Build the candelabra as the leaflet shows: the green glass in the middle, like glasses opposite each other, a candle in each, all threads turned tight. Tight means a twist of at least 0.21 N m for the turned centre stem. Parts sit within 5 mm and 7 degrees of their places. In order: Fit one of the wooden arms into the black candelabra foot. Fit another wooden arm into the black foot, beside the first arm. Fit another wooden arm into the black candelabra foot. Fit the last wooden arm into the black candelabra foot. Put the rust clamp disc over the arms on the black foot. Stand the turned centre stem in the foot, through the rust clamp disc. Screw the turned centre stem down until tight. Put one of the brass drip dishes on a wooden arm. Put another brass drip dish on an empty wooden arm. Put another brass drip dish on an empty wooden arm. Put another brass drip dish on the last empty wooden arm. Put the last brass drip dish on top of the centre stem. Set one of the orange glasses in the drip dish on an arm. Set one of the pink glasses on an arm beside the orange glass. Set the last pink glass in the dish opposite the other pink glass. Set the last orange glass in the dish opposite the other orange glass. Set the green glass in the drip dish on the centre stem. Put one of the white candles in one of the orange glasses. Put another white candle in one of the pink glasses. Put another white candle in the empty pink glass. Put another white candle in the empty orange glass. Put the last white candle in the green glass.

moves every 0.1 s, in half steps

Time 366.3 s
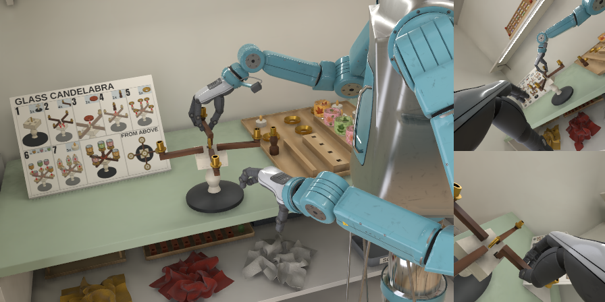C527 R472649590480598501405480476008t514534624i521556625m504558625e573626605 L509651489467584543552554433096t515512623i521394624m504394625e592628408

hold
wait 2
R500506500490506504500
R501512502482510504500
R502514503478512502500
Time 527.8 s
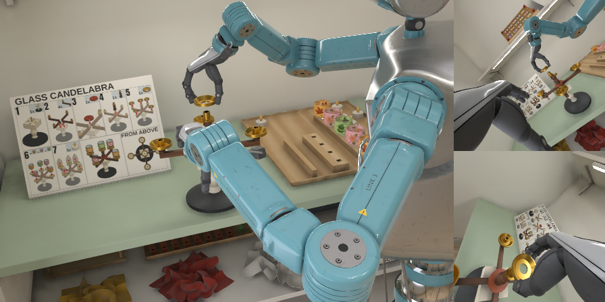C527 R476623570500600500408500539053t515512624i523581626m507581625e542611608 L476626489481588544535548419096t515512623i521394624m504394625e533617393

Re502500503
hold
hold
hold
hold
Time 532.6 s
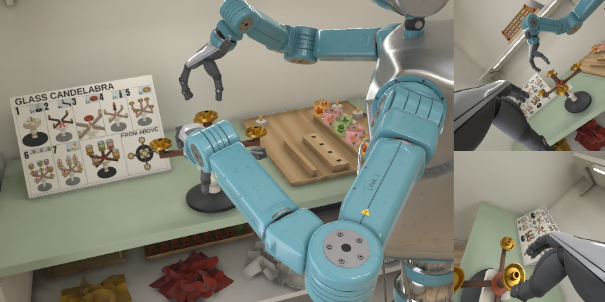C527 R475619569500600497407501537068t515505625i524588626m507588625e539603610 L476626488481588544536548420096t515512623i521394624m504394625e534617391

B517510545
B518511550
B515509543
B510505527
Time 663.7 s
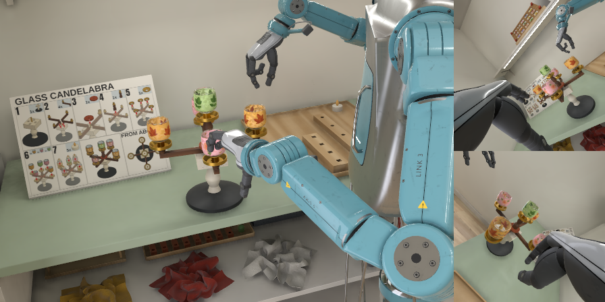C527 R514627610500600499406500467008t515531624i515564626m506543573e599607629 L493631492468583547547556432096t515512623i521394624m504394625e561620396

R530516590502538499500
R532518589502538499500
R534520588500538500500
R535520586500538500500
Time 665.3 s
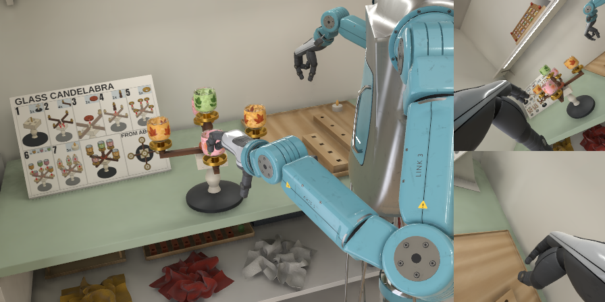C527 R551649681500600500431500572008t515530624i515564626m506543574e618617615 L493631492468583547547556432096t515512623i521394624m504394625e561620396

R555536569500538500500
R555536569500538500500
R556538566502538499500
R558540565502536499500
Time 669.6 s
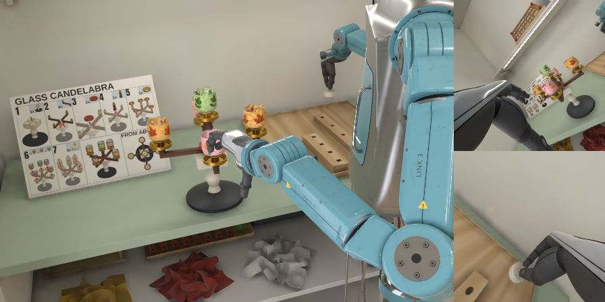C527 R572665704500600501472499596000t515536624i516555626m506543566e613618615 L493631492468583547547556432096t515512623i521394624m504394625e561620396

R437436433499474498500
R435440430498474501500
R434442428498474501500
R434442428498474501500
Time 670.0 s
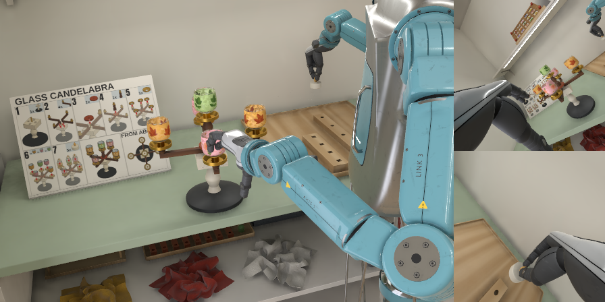C527 R558651689500600501454499589000t515536624i516555626m506543566e615619613 L493631492468583547547556432096t515512623i521394624m504394625e561620396

R434444425498474501500
R433446424498474501500
R435448423500474500500
R435450423499474498500
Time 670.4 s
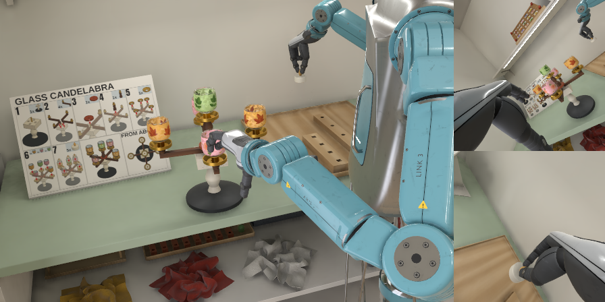C527 R543638671500600501436499577000t515536624i516555626m506543566e614618615 L493631492468583547547556432096t515512623i521394624m504394625e561620396

R437452422497474499500
R436452420498474501500
R437454419498474501500
R437456419498474501500
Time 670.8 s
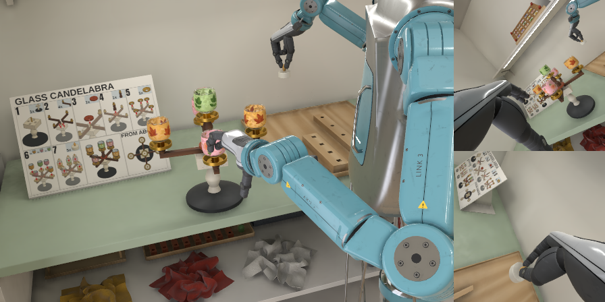C527 R529628653500600500422500563000t515536624i516555626m506543566e608616620 L493631492468583547547556432096t515512623i521394624m504394625e561620396

R437456419498474501500e459474533
R439458418500474500500
R440460415500474500500
R439460413498474501500
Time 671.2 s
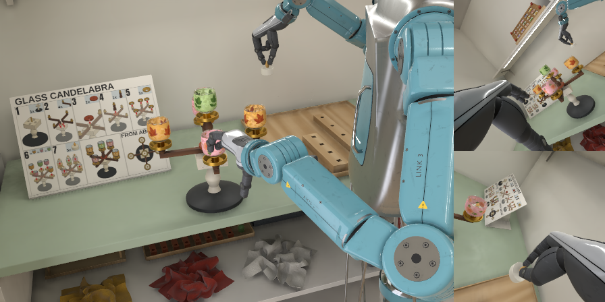C527 R515619635500600501412500547000t515536624i516555626m506543566e598609627 L493631492468583546547556432096t515512623i521394624m504394625e561620396

R440462415498474501500
R441464414498474501500
R440464412498474501500
R439466411498474501500
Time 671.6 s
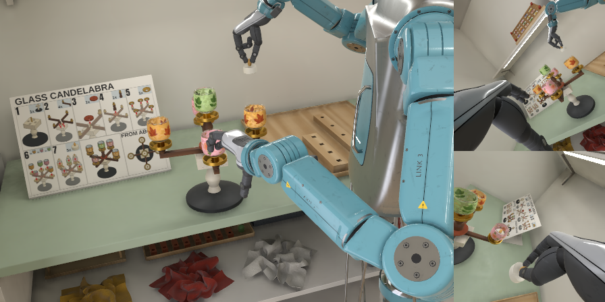C527 R503611616501600501404500529000t515536624i516555626m506543566e582602631 L493631492468583546547556432096t515512623i521394624m504394625e561620396

R440468408498474501500e402496479
R441470405498474501500e406492474
R442472407498474501500e412482473
R444474407498474501500e414486464
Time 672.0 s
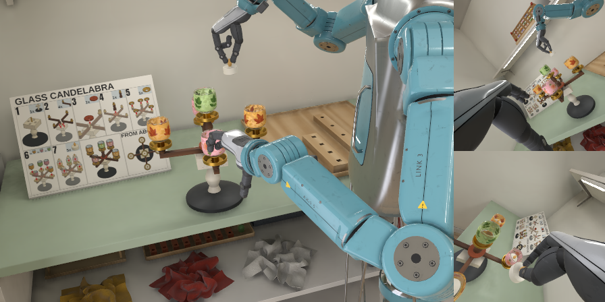C527 R490604596501600501400500510000t515536624i516555626m506543566e562599627 L493631492468583546547556432096t515512623i521394624m504394625e561620396

R445480405498474501500
R447486404498474501500
R453490409498476501500
R465502430498484501500
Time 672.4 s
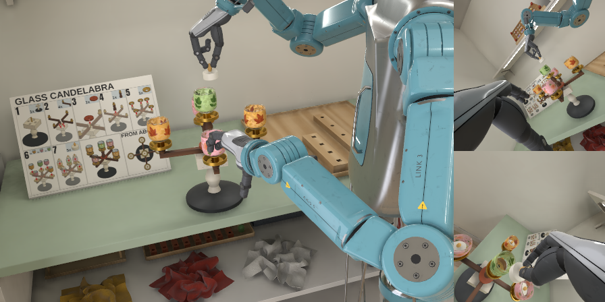C527 R479601576501600500400501491000t515536624i516555626m506543566e544598616 L493631492468583546547556432096t515512623i521394624m504394625e561620396

R479512454498492501500
R490510480
hold
hold
hold
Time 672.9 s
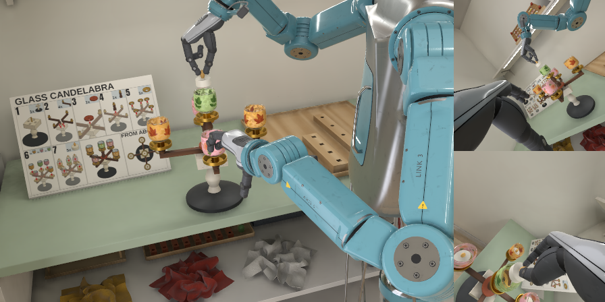C527 R476602570500600500401500487000t515536624i516555626m506543566e541599612 L493631492468583547547556432096t515512623i521394624m504394625e561620396

hold
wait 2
R500514500
R500528500503500501500
R500542500
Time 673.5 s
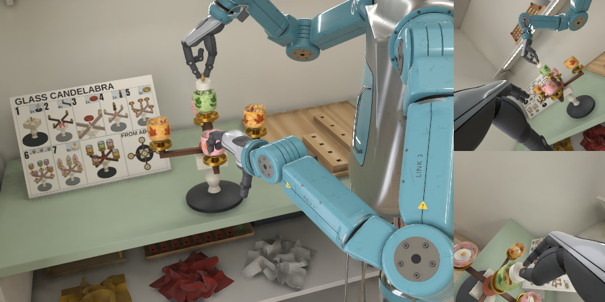C527 R476605570500600500401500487000t515536624i516555626m506543566e543600612 L493631492468583547547556432096t515512623i521394624m504394625e561620396

R500548500
R500548500
R500540500
R500528500
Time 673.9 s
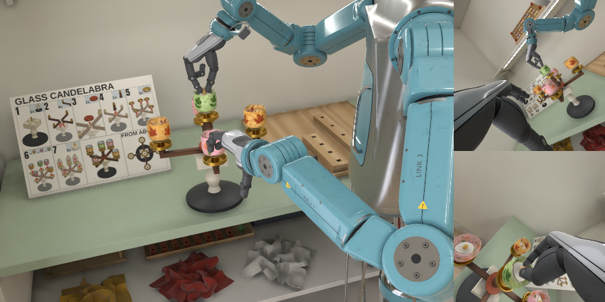C527 R476614570500600501401500487000t515536624i516555626m506543566e547605613 L493631492468583547547556432096t515512623i521394624m504394625e561620396

R500516500
R500508500
hold
hold
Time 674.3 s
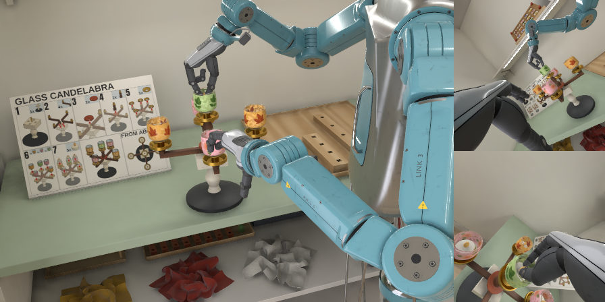C527 R476617570500600501401500487000t515536624i516555626m506543566e548606613 L493631492468583547547556432096t515512623i521394624m504394625e561620396

R500496500t501505499i501495499m500501500
R500490500t500502500i500498500m500501500
R500474500t500499500i500501500m500499500
R501458502t500501500i500499500m500499500
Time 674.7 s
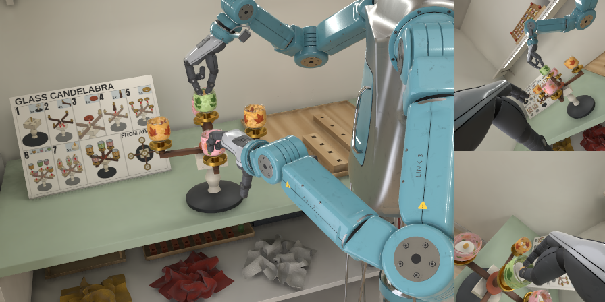C527 R476615570500600501401500487000t515535625i516556626m506544566e547605613 L493631492468583547547556432096t515512623i521394624m504394625e561620396

R510444512t500500499i500500499
R521438529t500499499i500501499
R538458557t500495499i499505499
R553484578t500490500i499512500m500500502
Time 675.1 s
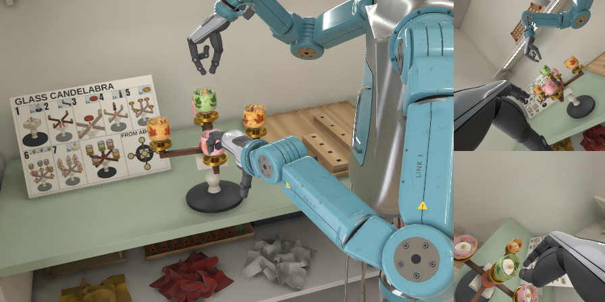C527 R479604574500600501401500487000t515535624i516556625m506543567e547600617 L493631492468583547547556432096t515512623i521394624m504394625e561620396

R560500588t500485500i499516500m500500505
R561502589i499514500
R560500588t500494500i500508500m500500505
R560500588m500500502
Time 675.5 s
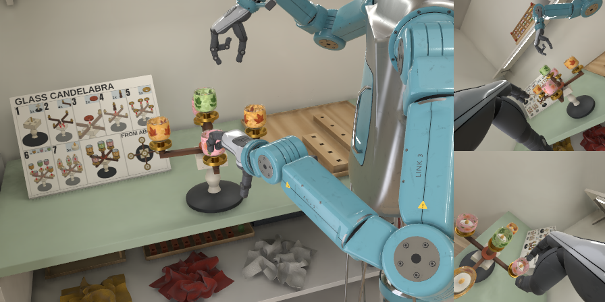C527 R493604596499600501401500487023t515520624i515574625m506543572e567598630 L493631492468583547547556432096t515512623i521394624m504394625e561620396

R560500588m500500502
R555500584e589484525
R542500563e563496510
R528500541
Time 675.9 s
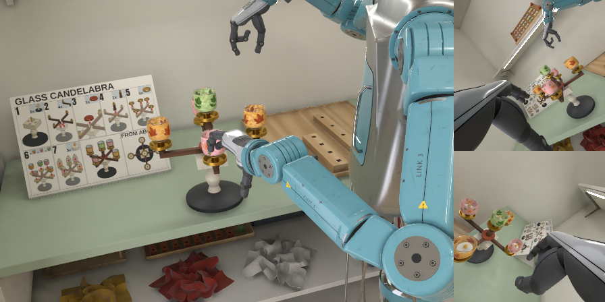C527 R505603612499600500401499487024t515519624i515574625m506543574e586595636 L493631492468583547547556432096t515512623i521394624m504394625e561620396

R513500520
R504500507
hold
hold
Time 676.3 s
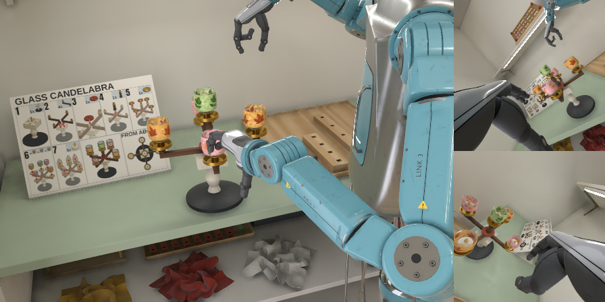C527 R507603615500600501401500487024t515519624i515574625m506543574e588595636 L493631492468583547547556432096t515512623i521394624m504394625e561620396

hold
hold
hold
hold
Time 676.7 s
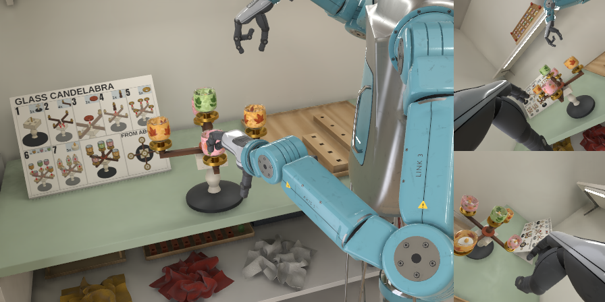C527 R507603615500600501401500487024t515519624i515574625m506543574e588595636 L493631492468583547547556432096t515512623i521394624m504394625e561620396

hold
hold
hold
hold
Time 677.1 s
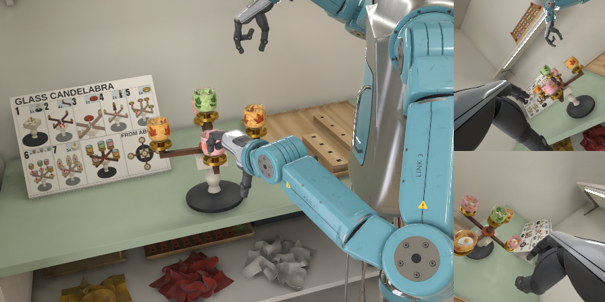C527 R507603615500600501401500487024t515519624i515574625m506543574e588595636 L493631492468583547547556432096t515512623i521394624m504394625e561620396

done
